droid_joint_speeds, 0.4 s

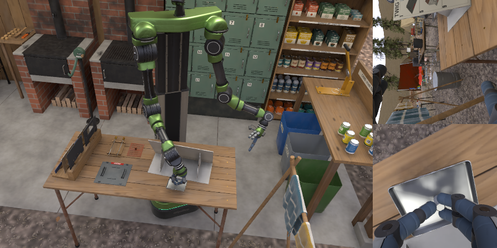R joints -6 6 73 25 -54 131, 523 -144 70, -7 -7 -100, -71 -69 10, 1, tips 0 -6 144, 12 12 146, -12 12 146. L joints 59 11 64 32 -92 -119, 413 420 159, 53 -81 -24, -14 20 -97, 126, tips 0 75 145, 12 -74 147, -12 -74 147. Torso joints 827. Base. Camera 1674 -557 1565, -72 28 -64, 33 94 4

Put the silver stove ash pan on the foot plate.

[0.55, -0.31, 0.39, 0.18, -0.36, -0.54, 1.00, 0.000, 0.000, 0.000, 0.000, 0.000, 0.000, 0.000, 0.000, 0.000, 0.00, 0.00, 0.00, 0.00, 0.00, 0.00, 0.00, 0.000, 0.000, 0.000, 0.000, 0.000, 0.000, 0.000, 0.000, 0.000, 0.000, 0.000, 0.000, 0.000]
